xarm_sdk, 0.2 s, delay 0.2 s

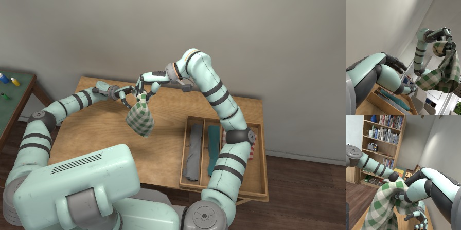R 412 0 382, -51 38 -77, 16 92 34, 0, tips 13 30 106, 18 42 105, 4 42 106. L 491 59 215, -77 -63 13, -62 69 -38, 40, tips 13 -13 105, 18 -65 105, 3 -66 105. Base. Camera 49 -130 985, 47 3 -88, 14 -99 3
right.set_servo_cartesian([412.4, 0.4, 382.1, 156.0, -32.3, -176.6])
right.set_gripper_position(0)
right.move_thumb(13.4, 29.7, 105.6)
right.move_index(18.3, 41.7, 105.4)
right.move_middle(4.1, 42.0, 106.1)
left.set_servo_cartesian([491.2, 59.2, 214.6, -71.6, -66.3, 112.2])
left.set_gripper_position(421)
left.move_thumb(13.1, -12.9, 104.9)
left.move_index(18.1, -65.1, 105.5)
left.move_middle(3.2, -65.7, 105.4)
base.move(0.0, 0.0, 0.0)

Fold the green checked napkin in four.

right.set_servo_cartesian([411.5, 1.2, 383.3, 156.0, -32.3, -176.6])
right.move_thumb(16.6, 63.5, 88.8)
right.move_index(14.3, 19.7, 93.4)
right.move_middle(4.2, 30.4, 99.4)
left.set_servo_cartesian([490.1, 60.3, 215.7, -71.7, -66.3, 112.2])
left.set_gripper_position(425)
left.move_thumb(13.2, -12.7, 104.9)
left.move_index(18.1, -65.3, 105.5)
left.move_middle(3.2, -66.1, 105.3)
